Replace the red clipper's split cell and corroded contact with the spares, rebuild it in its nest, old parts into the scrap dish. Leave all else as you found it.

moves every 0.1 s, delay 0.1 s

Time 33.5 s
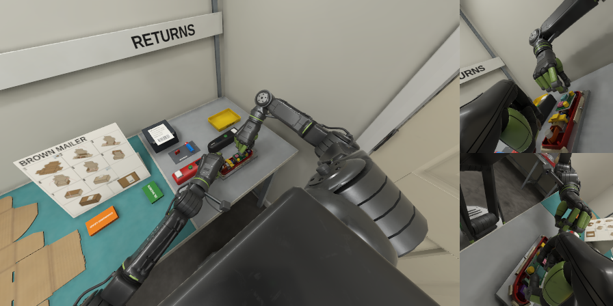C552 R517637358495600494438492422011t517529606i517566608m506543574r490540566l478539560e577593324 L491633341524573564474568432000t521456581i517452624m506456574r490460566l478462560e429621231 E461552

hold
hold
hold
L499498498
R499498498
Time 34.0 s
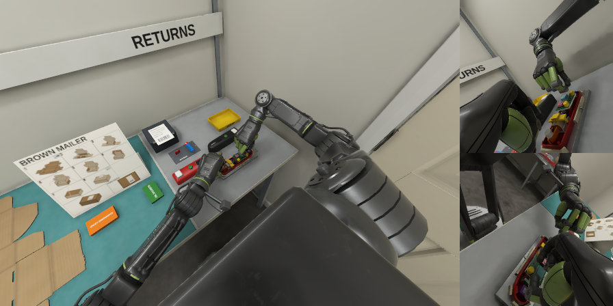C552 R517637358495600494438492422011t517529606i517566608m506543574r490540566l478539560e577593324 L491633341524573564474568432000t521456581i517452624m506456574r490460566l478462560e429621231 E461552

L499498498
hold
hold
R500499498 L499500499
R499502497 L497507498
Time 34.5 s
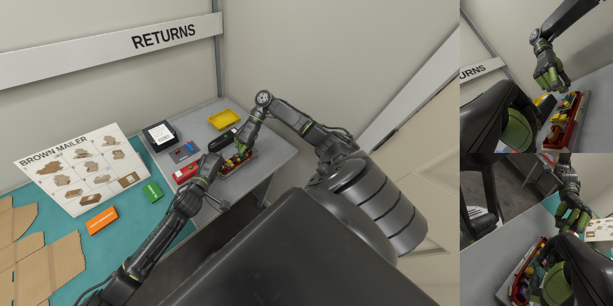C552 R517637358495600494438492422011t517529606i517566608m506543574r490540566l478539560e577593324 L491633341524573564474568432000t521456581i517452624m506456574r490460566l478462560e429621231 E461552

R498506496 L495514496
R498508496 L495515496
R499507497 L498512498
R500506498 L500509499
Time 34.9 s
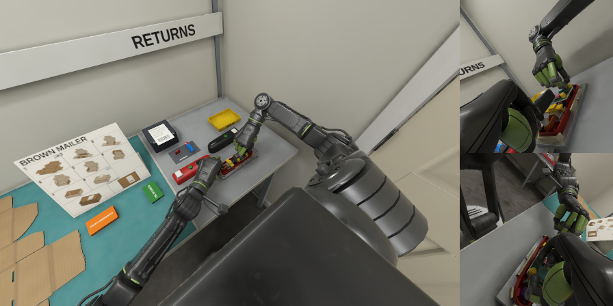C552 R517640357495600494438492422011t517529606i517566608m506543574r490540566l478539560e577594324 L489638340524573564474568432000t521456581i517452624m506456574r490460566l478462560e430622229 E461552

R500504499 L500508499
R500502499 L500508499
hold
hold
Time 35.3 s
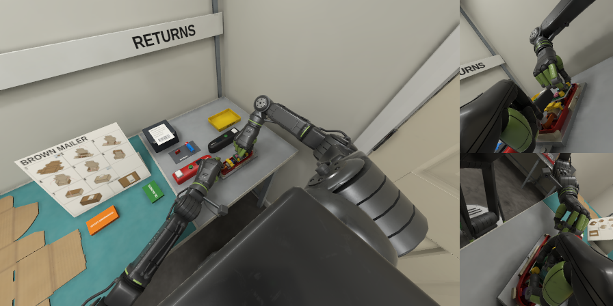C552 R517642357495600494438492422011t517529606i517566608m506543574r490540566l478539560e576595324 L490639340525572565474569433000t521456581i517450625m506456574r490460566l478462560e431623229 E461552

Li500503499
Rt500505500i500495500
R500499500 Li501504499
Ri501495500
Rt501497500i501495500
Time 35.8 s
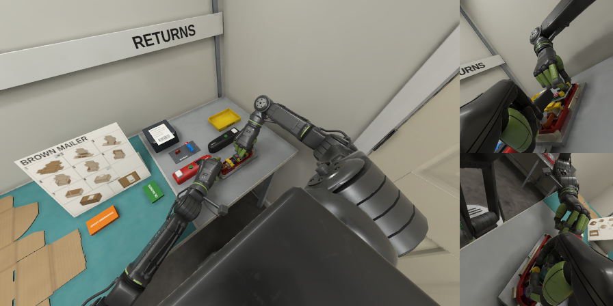C552 R517642358495600494438492422006t517532606i518562608m506543574r490540566l478539560e576595324 L490639340525572565474569433000t521456581i517451625m506456574r490460566l478462560e431623229 E461552

Rt500497500i500495500 Li500504499
Rt500497500i500495500
Ri501495500 Li500504499
Ri501494499 Li501505498
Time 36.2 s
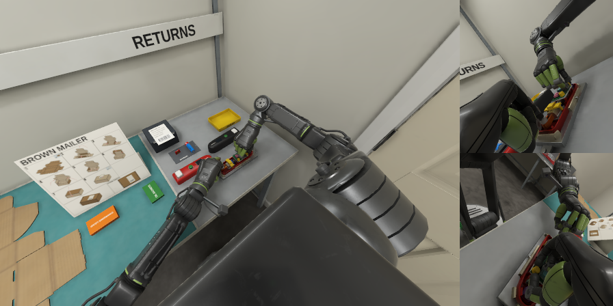C552 R517642358495600494438492422006t517529606i518557608m506543574r490540566l478539560e576595324 L490639340525572565474569433000t521456581i517451625m506456574r490460566l478462560e431623229 E461552

R500499500t500501500i500498499
Rt501507498i501495496m500500498r500500498l501500498
Rt501512495i502490493m500500497r500500497l501500497 Li500502499
Rt502515493i503486490m500500497
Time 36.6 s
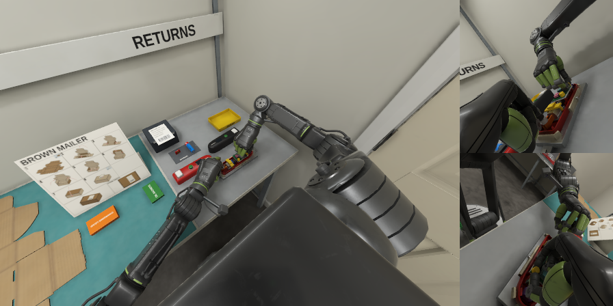C552 R517642358495600494438492422002t518532606i519555608m506543573r490540565l479539559e576595324 L490639340525572565474569433000t521456581i517453624m506456574r490460566l478462560e431623229 E461552

Rt501512494m500500497r500500497l501500497
Rt501514493i503484490m500500497r500500497
Rm500500497l500500498
Rm500500497r500500497l500500498
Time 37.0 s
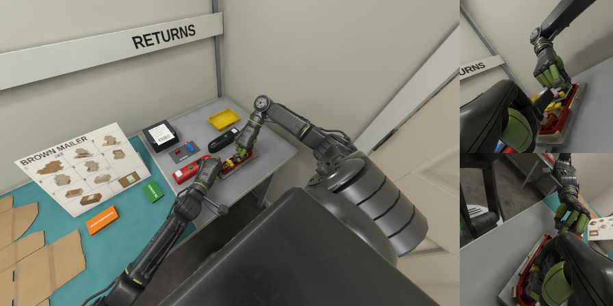C552 R517642358495600494438492422001t518534606i519555608m506544569r490540562l479539555e576595324 L490639340525572565474569433000t521456581i517453624m506456574r490460566l478462560e431623229 E461552

Li500501500
Rt501514492m500500497r500501497l500501498
hold
Rm500500497r500501498l500501498 Li500503499
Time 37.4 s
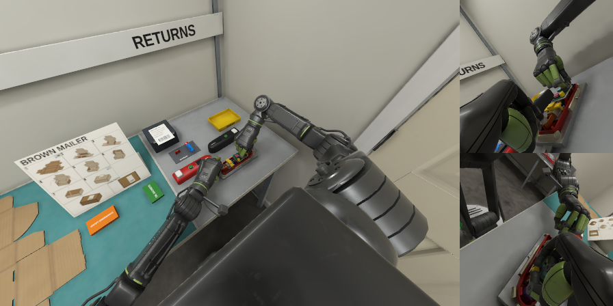C552 R517641358495600494438492422001t518534606i519555609m506544566r490540559l479540553e576595324 L490639340525572565474569433000t521456581i517451625m506456574r490460566l478462560e431623229 E461552

hold
Ri504483489m500501498r500501498l500501499 Li501504498
R499501500
Li501505498
Ri504484489m500501500r499502499 Li501506498
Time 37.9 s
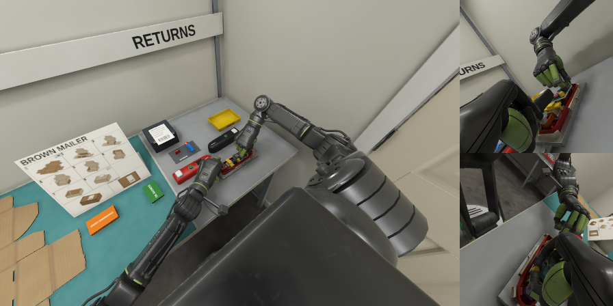C552 R517642358495600494438492422001t518534606i519555609m506545563r490542556l478541551e576595324 L490639340524572565474569433000t521456581i517450625m506456574r490460566l478462560e431623229 E461552

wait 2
R499499500 Li501508497
R499498500
R499496500 Li501507498
R499495500
R499494500 Li501507498
R499493500 Li501506498
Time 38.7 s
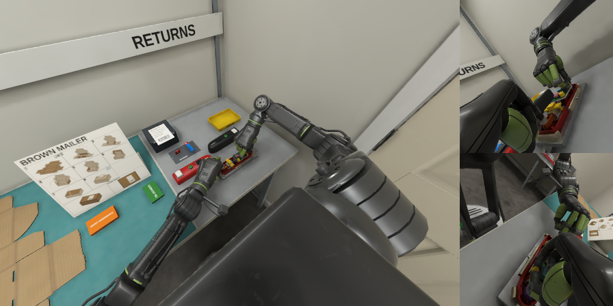C552 R517641357495600493438492422001t518534607i519555609m506545563r490543556l478541551e576594324 L490639340525572565474569433000t521456581i517452625m506456574r490460566l478462560e431623229 E461552

hold
R500495499
R500495499
R500494499
R500493499
